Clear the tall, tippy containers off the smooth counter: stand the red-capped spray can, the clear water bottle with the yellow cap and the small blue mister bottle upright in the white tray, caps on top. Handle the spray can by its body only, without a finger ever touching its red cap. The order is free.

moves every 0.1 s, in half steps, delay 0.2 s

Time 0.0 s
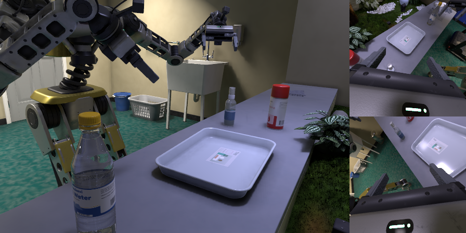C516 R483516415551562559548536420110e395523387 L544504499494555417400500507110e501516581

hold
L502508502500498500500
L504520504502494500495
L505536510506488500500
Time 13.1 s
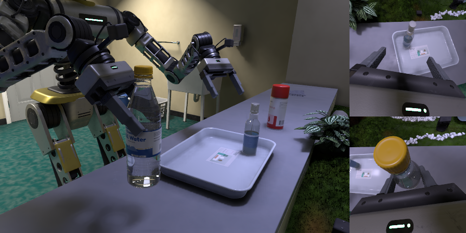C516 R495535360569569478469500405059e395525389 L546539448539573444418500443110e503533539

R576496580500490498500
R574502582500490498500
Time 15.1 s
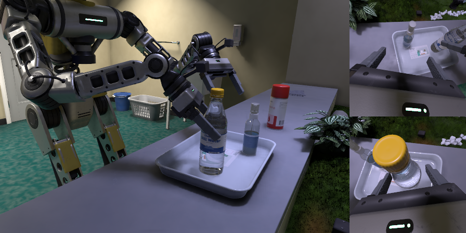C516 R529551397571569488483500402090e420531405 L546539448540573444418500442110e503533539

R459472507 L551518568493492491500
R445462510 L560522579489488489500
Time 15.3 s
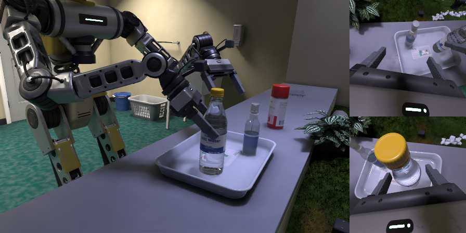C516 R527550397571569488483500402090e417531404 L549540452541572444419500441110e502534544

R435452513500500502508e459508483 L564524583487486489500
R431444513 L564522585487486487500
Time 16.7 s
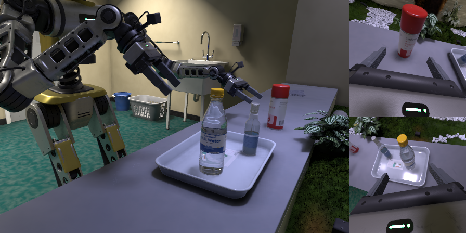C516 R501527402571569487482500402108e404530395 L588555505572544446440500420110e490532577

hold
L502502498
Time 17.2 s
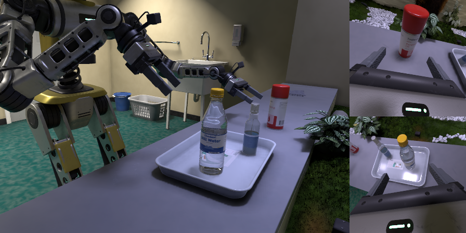C516 R501527402571569487482500402108e404530395 L589555505572544446440500420110e491532576

L553532462
L558534456
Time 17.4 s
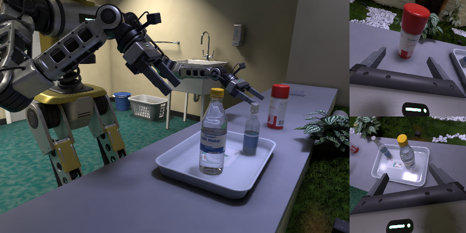C516 R501527402571569487482500402108e404530395 L592557503572544446440500420110e493533571

L556534456
L547530464
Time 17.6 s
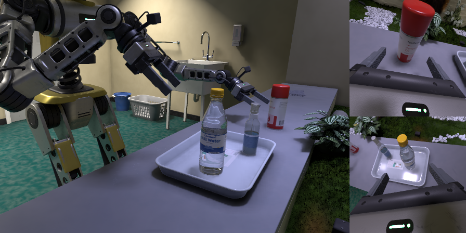C516 R501527402571569487482500402108e404530395 L598561498572544446440500420110e498532563

L538522473
L523514484
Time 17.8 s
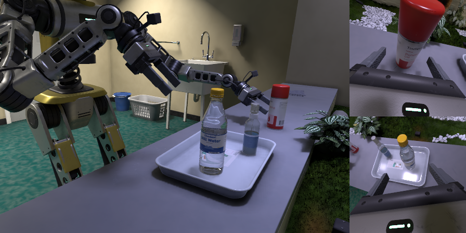C516 R501527402571569487482500402108e404530395 L604564493572544446440500420110e503530556

L513508491500498500460
L506504494500500500460
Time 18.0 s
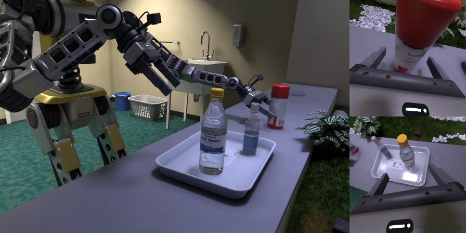C516 R501527402571569487482500402108e404530395 L608566491572544446440500420110e505529551

L504502498500500500460
L502502500500500500460
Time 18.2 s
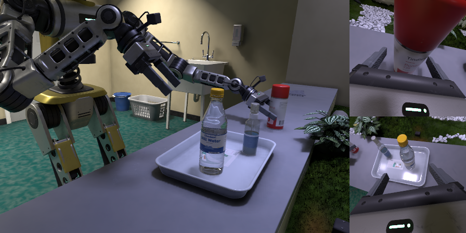C516 R501527402571569487482500402108e404530395 L609567490572543446440500420070e505529550

L500502500500500500490
L500502500500500500490
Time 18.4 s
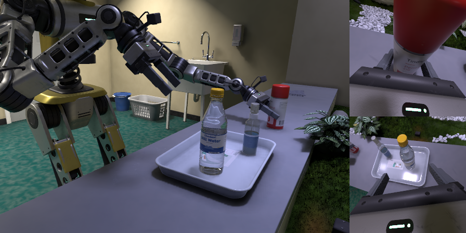C516 R501527402571569487482500402108e404530395 L609567490572543446440500420065e505529549

L500500500500500500490
L500494500
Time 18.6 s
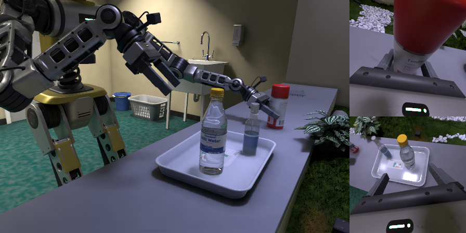C516 R501527402571569487482500402108e404530395 L609567490572543446440500420066e505529550

L500482500
L500458500
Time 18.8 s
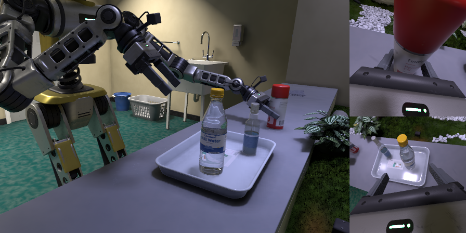C516 R501527402571569487482500402108e404530395 L609567490572544446440500420066e505529550

L502442500
L500448500
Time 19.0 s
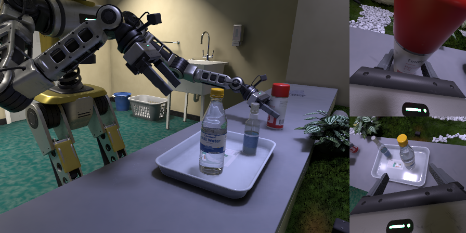C516 R501527401571569487482500402108e404530395 L609561490572544446440500420066e506528551

L500460500
L500478500
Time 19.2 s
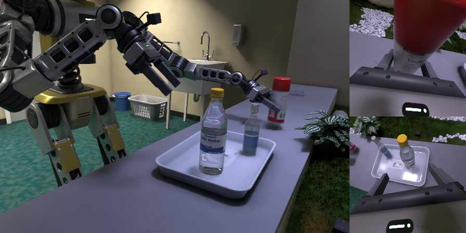C516 R501527401571569487482500402108e404530395 L609557490572544446440500420066e506527553

hold
hold
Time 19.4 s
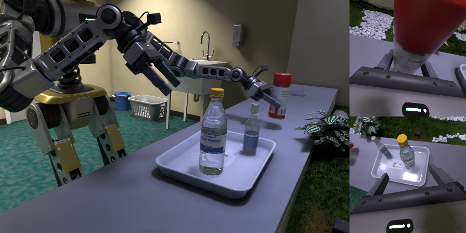C516 R501527402571569487482500402108e404530395 L609555490572544446440500420066e506527554

L490498493
L479498484500502500500
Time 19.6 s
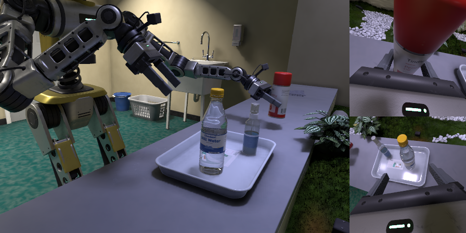C516 R501527402571569487482500402108e404530395 L609555490572544446440500420066e506527554

L464498471500506500500
L449498458498510500500
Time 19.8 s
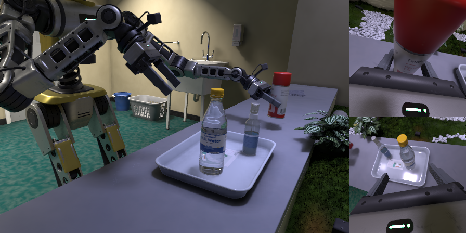C516 R501527402571569487482500402108e404530395 L606555487571544445439500421066e505528554

L434500445500514500500
L423498434500516500500
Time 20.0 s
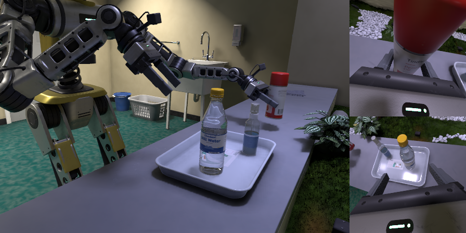C516 R501527402571569487482500402108e404530395 L600555482569544442435500424066e503530555

L417498429500518500500
L417498431500522500500
